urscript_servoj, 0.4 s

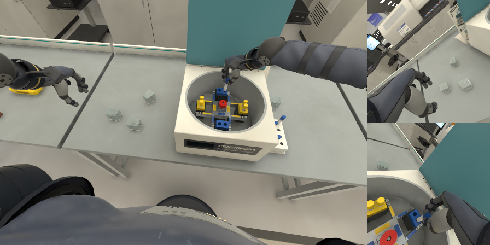R joints 94 30 -108 86 76 -38 31, 634 -63 209, 2 3 -100, 82 57 3, 7, tips 14 35 124, 24 56 126, 6 58 125, -10 43 56, -22 42 51. L joints 118 109 -111 135 65 -70 39, 380 420 278, 0 0 -100, -99 -15 0, 44, tips 15 -17 124, 24 -76 126, 7 -76 125, -10 -40 66, -21 -39 59. Torso joints 749. Base. Camera 117 14 665, 51 11 -85, 21 -98 0
servoj([1.6370, 0.5254, -1.8831, 1.5004, 1.3258, -0.6706, 0.5405]) # right
rq_move(236) # right
set_thumb([0.014, 0.035, 0.124]) # right
set_index([0.024, 0.056, 0.126]) # right
set_middle([0.006, 0.058, 0.125]) # right
set_ring([-0.010, 0.043, 0.056]) # right
set_little([-0.022, 0.042, 0.051]) # right
servoj([2.0542, 1.9016, -1.9414, 2.3621, 1.1327, -1.2211, 0.6722]) # left
rq_move(139) # left
set_thumb([0.015, -0.017, 0.124]) # left
set_index([0.024, -0.076, 0.126]) # left
set_middle([0.007, -0.076, 0.125]) # left
set_ring([-0.010, -0.040, 0.066]) # left
set_little([-0.021, -0.039, 0.059]) # left
set_torso([0.749])
set_base([0.000, 0.000, 0.0000])

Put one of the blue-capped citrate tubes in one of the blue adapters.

servoj([1.6240, 0.5219, -1.8902, 1.4948, 1.3093, -0.6553, 0.5501]) # right
rq_move(255) # right
set_thumb([0.015, 0.048, 0.120]) # right
set_index([0.022, 0.050, 0.123]) # right
set_middle([0.006, 0.051, 0.122]) # right
set_ring([-0.010, 0.043, 0.055]) # right
set_little([-0.021, 0.042, 0.051]) # right
servoj([2.0554, 1.9009, -1.9394, 2.3621, 1.1347, -1.2226, 0.6716]) # left
rq_move(140) # left
set_middle([0.007, -0.075, 0.125]) # left
